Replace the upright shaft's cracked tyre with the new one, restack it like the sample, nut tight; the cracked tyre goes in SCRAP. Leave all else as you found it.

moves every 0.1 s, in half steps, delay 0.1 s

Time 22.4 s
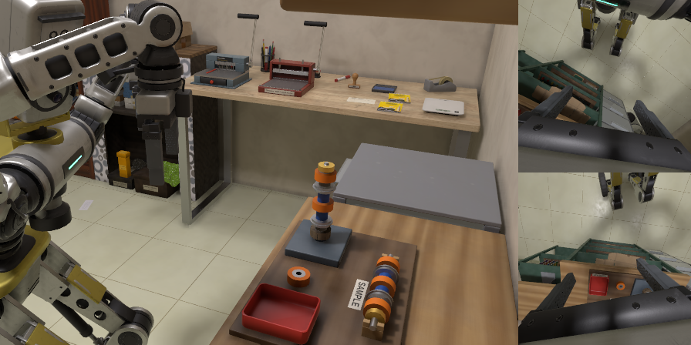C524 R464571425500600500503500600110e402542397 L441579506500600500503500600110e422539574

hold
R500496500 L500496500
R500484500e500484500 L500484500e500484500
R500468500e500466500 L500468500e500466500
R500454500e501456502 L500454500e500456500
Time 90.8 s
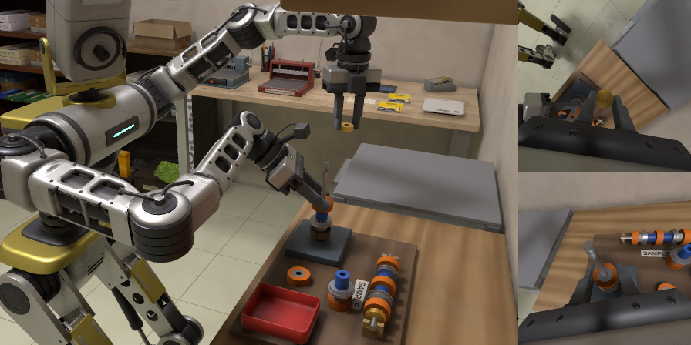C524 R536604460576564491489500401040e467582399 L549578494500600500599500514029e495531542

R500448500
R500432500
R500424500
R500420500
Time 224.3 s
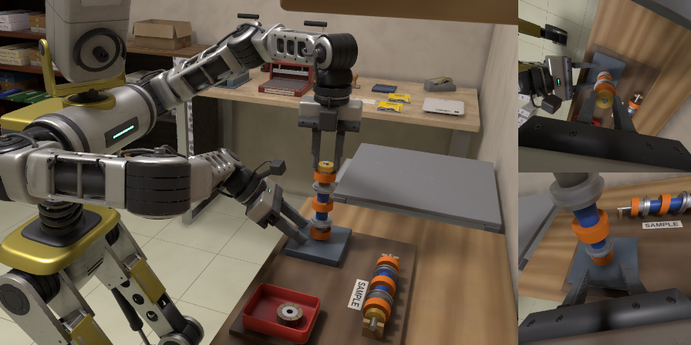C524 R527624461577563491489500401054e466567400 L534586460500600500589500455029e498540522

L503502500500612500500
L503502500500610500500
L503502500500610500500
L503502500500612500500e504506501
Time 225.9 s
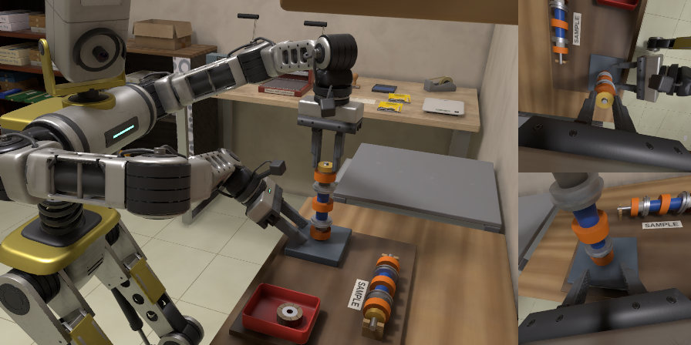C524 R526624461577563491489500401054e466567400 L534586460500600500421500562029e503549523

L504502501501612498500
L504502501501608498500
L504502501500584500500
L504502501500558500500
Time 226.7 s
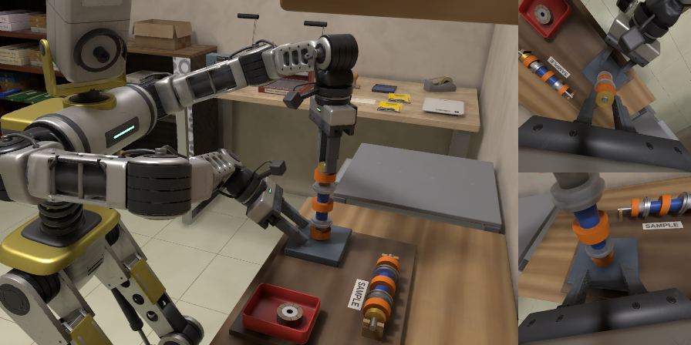C524 R527624461578562491489500401054e466567400 L534586460500600500477500597029e503550523

hold
R497508497502500504500
R495512496500500506500
R495516496500500506500
R497520500 L500502500500502500500
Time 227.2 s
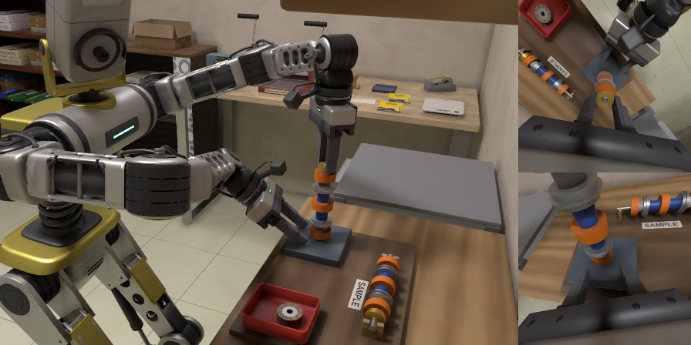C524 R527624461577563492489500401054e466567399 L534586460500600500477500597029e503550523

L500502500500516500500
L498502499500534500500
R497520497 L500502500500544500500
L500502500502544501500
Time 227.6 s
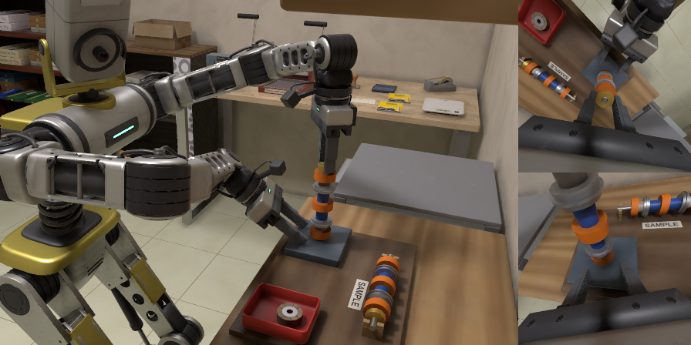C524 R526624461577563492489500401054e466568399 L534586460500600499494501600030e504551523

L500502500502530501500
hold
hold
L503502500500502500524
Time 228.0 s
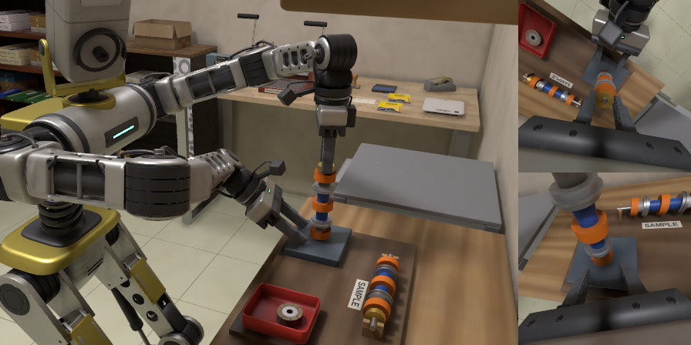C524 R526624461578563492489500401054e466568399 L534586460500600500506500600031e504551523

hold
hold
hold
R498518499 L503500500
R498508499 L503492500
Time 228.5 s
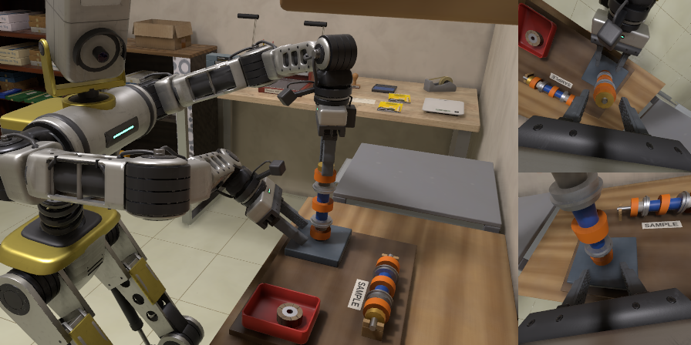C524 R526624461577563492489500401054e466568399 L534586460500600500507500600055e504551523

R497492497 L501480498
R483466496 L499462502
R467438493 L498448511
R449434477e471452467 L493450539e490460533
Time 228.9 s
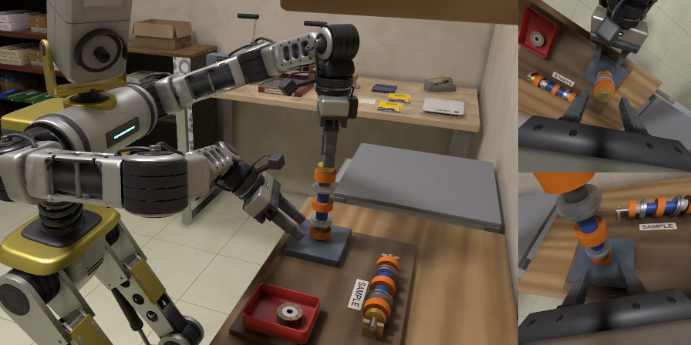C524 R523617460576564492489500401054e464563397 L534579461500600500507500600055e502547521

R439438463 L489464567e491454572
R436442458 L487476586e496468594
R440450459 L484484589e493478594
R456462468 L486490578e488482582
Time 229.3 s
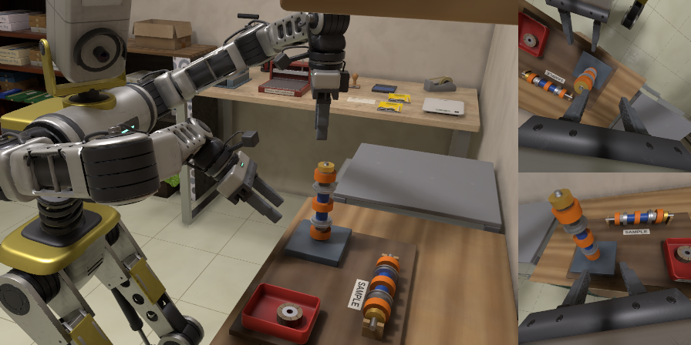C524 R509604452576564492489500401054e454554387 L531573478500600500507500600055e500540540

R473478479 L488494563e488490563
R488490490 L492496543
L496496526
L498498511
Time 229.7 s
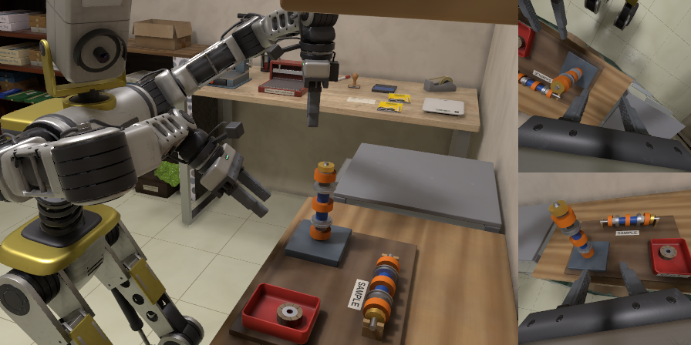C524 R506601449576565492489500401054e451553384 L529571488500600500507500600055e498538550

hold
hold
hold
hold
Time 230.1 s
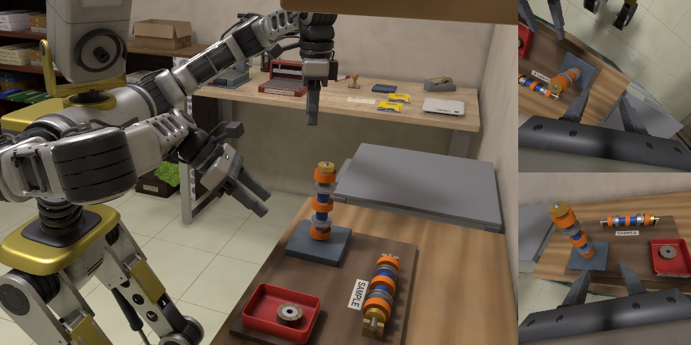C524 R506601449576565492489500401054e451553384 L529571489500600500507500600055e498538550

hold
hold
hold
hold
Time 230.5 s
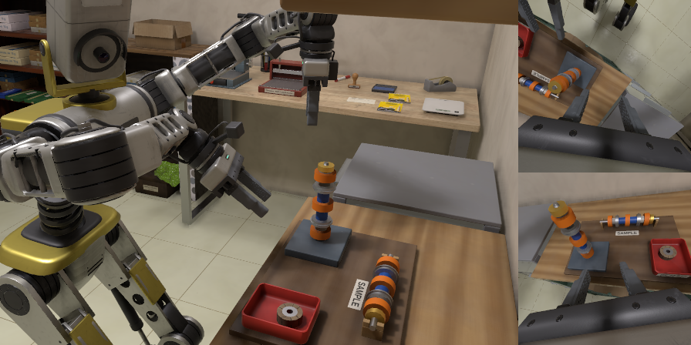C524 R506601449576565492489500401054e451553384 L529571489500600500507500600055e498538550

done
